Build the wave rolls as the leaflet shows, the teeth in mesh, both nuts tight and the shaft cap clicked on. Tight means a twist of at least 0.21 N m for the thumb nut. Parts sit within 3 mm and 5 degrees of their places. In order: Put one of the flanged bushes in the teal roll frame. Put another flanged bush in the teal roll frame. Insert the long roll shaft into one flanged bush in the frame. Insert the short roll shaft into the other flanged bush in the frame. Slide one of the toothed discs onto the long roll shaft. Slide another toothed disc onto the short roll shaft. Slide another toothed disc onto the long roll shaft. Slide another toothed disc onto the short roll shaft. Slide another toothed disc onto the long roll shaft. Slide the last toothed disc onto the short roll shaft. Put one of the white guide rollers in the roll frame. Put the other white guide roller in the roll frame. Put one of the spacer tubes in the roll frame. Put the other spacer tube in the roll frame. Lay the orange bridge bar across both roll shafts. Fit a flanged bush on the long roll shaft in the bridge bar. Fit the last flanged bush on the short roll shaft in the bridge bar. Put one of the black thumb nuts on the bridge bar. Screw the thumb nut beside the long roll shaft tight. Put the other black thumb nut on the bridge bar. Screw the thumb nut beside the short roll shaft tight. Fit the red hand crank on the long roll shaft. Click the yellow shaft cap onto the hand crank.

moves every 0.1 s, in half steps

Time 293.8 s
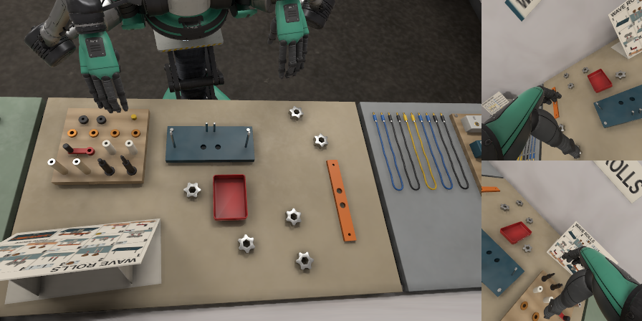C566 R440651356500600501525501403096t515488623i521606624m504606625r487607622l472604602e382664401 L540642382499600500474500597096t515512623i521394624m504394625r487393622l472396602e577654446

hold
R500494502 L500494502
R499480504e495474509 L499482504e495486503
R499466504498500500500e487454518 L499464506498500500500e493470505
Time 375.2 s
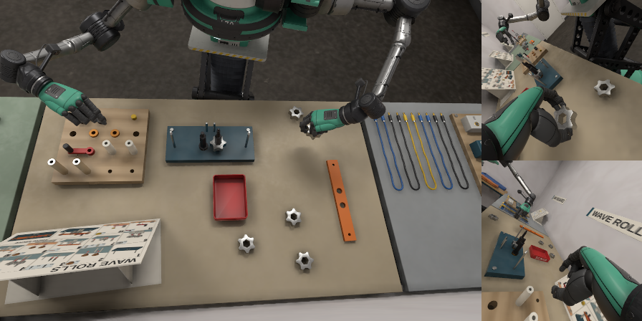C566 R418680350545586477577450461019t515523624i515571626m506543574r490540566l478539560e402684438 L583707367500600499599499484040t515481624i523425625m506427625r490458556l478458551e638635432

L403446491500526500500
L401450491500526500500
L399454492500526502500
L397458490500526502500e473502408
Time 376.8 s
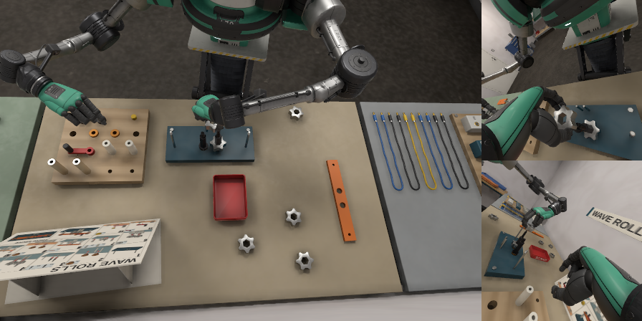C566 R417680350545586477577450460019t515523624i515571626m506543574r490540566l478539560e402684438 L497687358501600500557500418040t515481624i523425625m506427625r490458556l478458551e584637366

L455536494499512502500e450518490
L481532497
L496520499
L502506500500500500500
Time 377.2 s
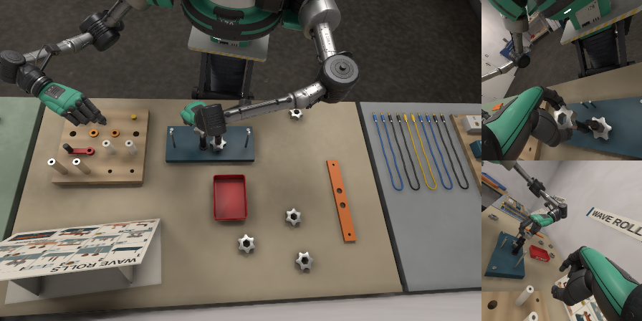C566 R418680350545586477577450461019t515523624i515571626m506543574r490540566l478539560e402684438 L490694357500600500552500415040t515481624i523425625m506427625r490458556l478458551e576640365

hold
hold
hold
hold
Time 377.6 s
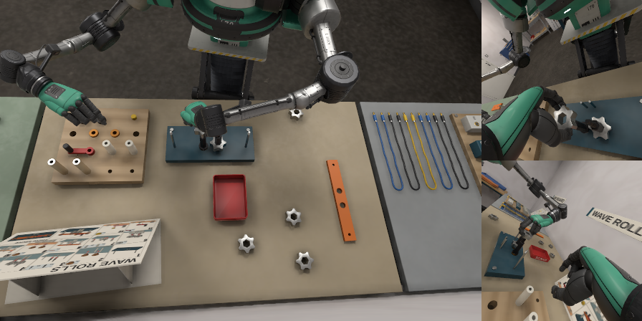C566 R418680350545586477577450461019t515523624i515571626m506543574r490540566l478539560e402684438 L490694357500600500552500415040t515481624i523425625m506427625r490458556l478458551e576640365

hold
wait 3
Lt501478495m500509498r500499500
hold
hold
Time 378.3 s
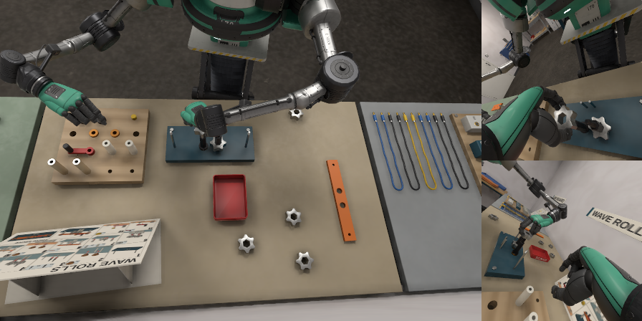C566 R418680350545586477577450461019t515523624i515571626m506543574r490540566l478539560e402684438 L490694357500600500552500415040t514481624i523425625m507427626r490457556l478458551e576640365

L500504498
L497512497
L497522497
L500530498
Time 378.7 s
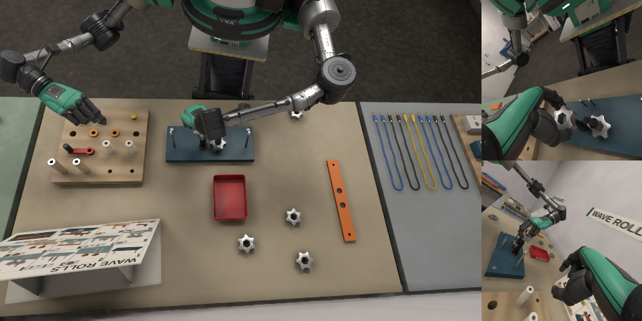C566 R418680350545586477577450461019t515523624i515571626m506543574r490540566l478539560e402684438 L490698356500600500552500415040t514481624i523425625m507427626r490457556l478458551e575642365

L500528500
L500522502
L500516502
L500512500
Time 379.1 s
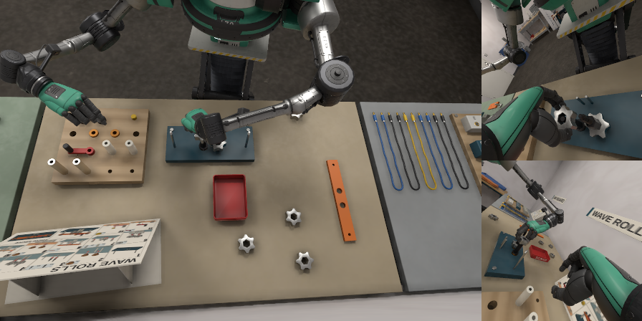C566 R418680350545586477577450461019t515523624i515571626m506543574r490540566l478539560e402684438 L490703356500600500552500415040t514481624i523425625m507427626r490457556l478458551e575644365

L500512500t503478495
L500516500
L500530502e498508500
L500542502e496512501
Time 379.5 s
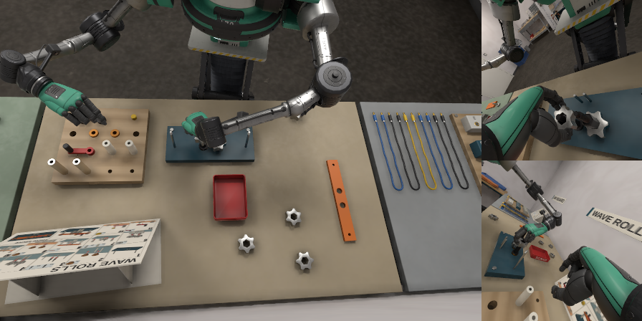C566 R418680350545586477577450461019t515523624i515571626m506543574r490540566l478539560e402684438 L490708356500600500552500415040t515481624i523425625m507427626r490457556l478458551e574646365

L500550500e495520503
L500552500e493524504
L500544502e495520503
L500530500e497514503
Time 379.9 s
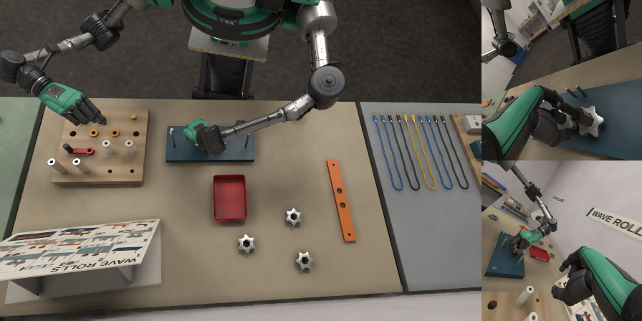C566 R418680350545586477577450460019t515523624i515571626m506543574r490540566l478539560e402684438 L490718356501600500552500415040t515481624i523425625m507427626r490457556l478458551e573651366

L500512500e499506502
hold
hold
hold
L500500500t502483497i500509499m499507498
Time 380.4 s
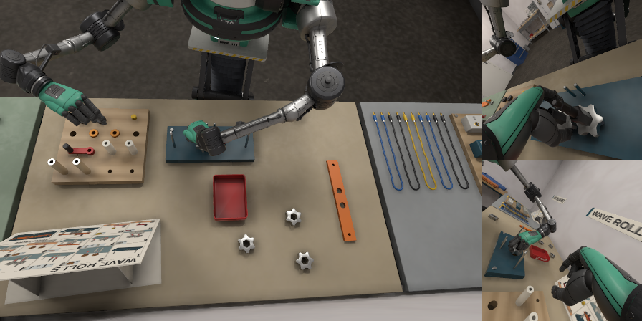C566 R418680350545586477577450460019t515523624i515571626m506543574r490540566l478539560e402684438 L490719356501600500552500415040t515481624i523425625m507427626r490457556l478458551e573651366

Lt501494499i500503499m500502499
L500500500t500501500i500499500m500499500
Lt500501500m500499500
Lt500502500i500498500m500498500
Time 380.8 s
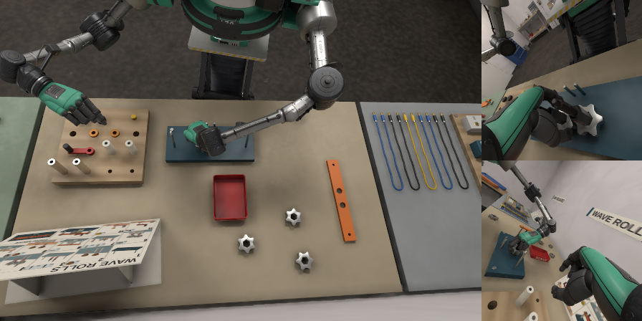C566 R418680350545586477577450461019t515523624i515571626m506543574r490540566l478539560e402684438 L490720356500600500552500415044t515483624i523423625m507426626r490457556l478458551e573652366

Lt500502500i500498500m500498500
Lt500504500i500495500m500494500r500501501l500501501
Li500497500r500500503l500500503
Lt500502500i500499500r500502506l500501504
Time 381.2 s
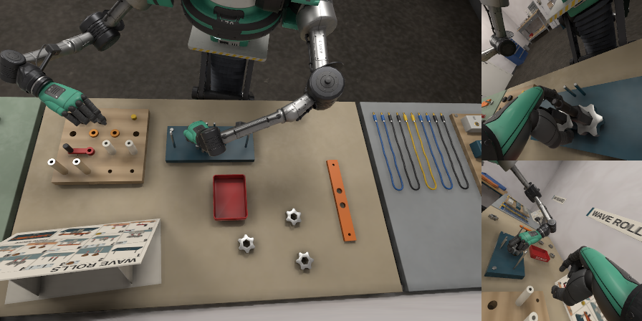C566 R418680350545586477577450461019t515523624i515571626m506543574r490540566l478539560e402684438 L490719356500600500552500415052t515487624i524419625m507420626r490458558l478458553e573652366

L500496502t500501500i500499500m499498500r500501503l501502506
L500478502t500504500i500496500m499496499r500503504
L500456500r500502503l500500502
L500430500r500501503l500500502
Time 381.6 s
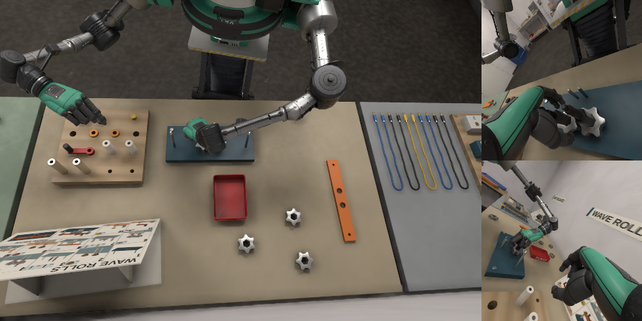C566 R418680350545586477577450461019t515523624i515571626m506543574r490540566l478539560e402684438 L490713356500600500552500415059t515490624i524416625m506416625r490461563l478460558e573650366

L502412500500498500500m500499500r500500502e513458495
L504402491500492500500r500500502e517450496
L511406479500484500500r500499502e520454497
L524438453500464500500e536472504
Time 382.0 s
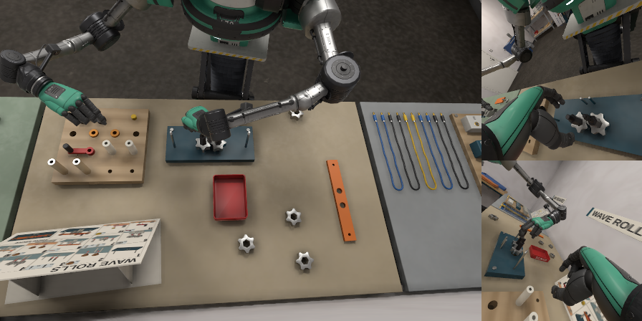C566 R418680350545586477577450461019t515523624i515571626m506543574r490540566l478539560e402684438 L492694353500600499559499419060t515491624i524416625m506416625r490460566l478460559e577641365

L534474428500446500500e547486509
L541498414502436500500e550496512
L542504411500434502500e549498515
L541510414500434500500e545498516
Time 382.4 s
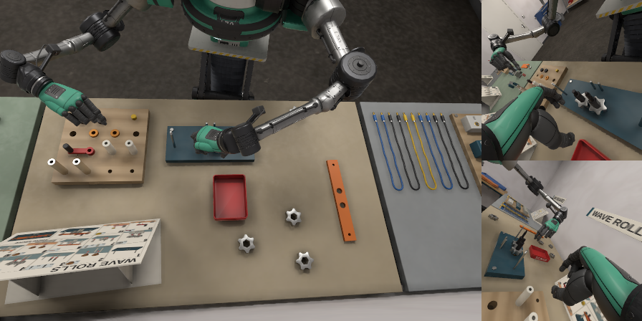C566 R418680350545586477577450461019t515523624i515571626m506543574r490540566l478539560e402684438 L500693335500600500589500454060t515491624i524416625m506416625r490460566l478460559e587639367

L539512416498434500500e536496512
L539518416498434500500e531498511
R500498500 L541516414498434500500
L541520414500434500500
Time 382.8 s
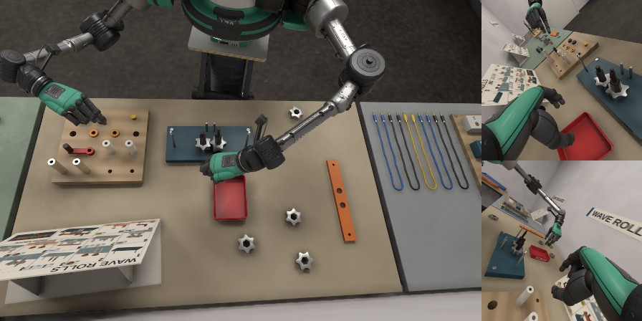C566 R418680350545586477577450461019t515523624i515571626m506543574r490540566l478539560e402684438 L508697318500600501600500500060t515491624i524416625m506416625r490460566l478460559e593638370

L541522414498434500500
L541526414498434500500
L541526414498434500500e498490499
L539530414498434499500
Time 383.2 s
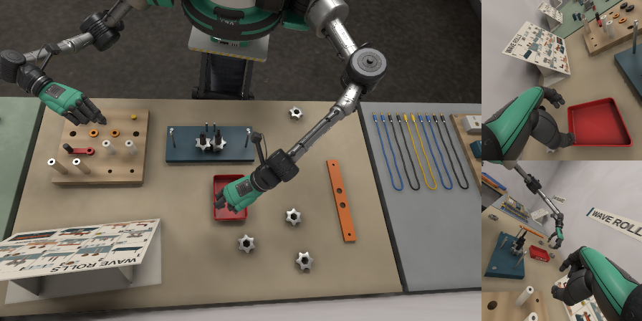C566 R418680350545586477577450461019t515523624i515571626m506543574r490540566l478539560e402684438 L517702300499600501589500546060t515491624i524416625m506416625r490460566l478460559e595638370

L538532412498434499500
L539540414498434499500
L537544417498436499500
L533548424498444499500e449510484
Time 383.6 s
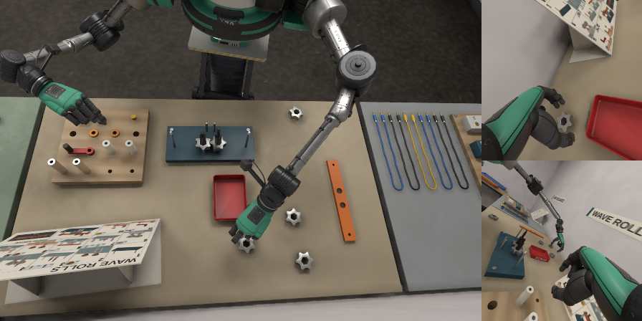C566 R418680350545586477577450461019t515523624i515571626m506543574r490540566l478539560e402684438 L526710282500600501559500581060t515491624i524416625m506416625r490460566l478460559e588638368

L527552436498452499500e445516485
L519548458498468499500e456520490
L509540479498482499500
L504522491
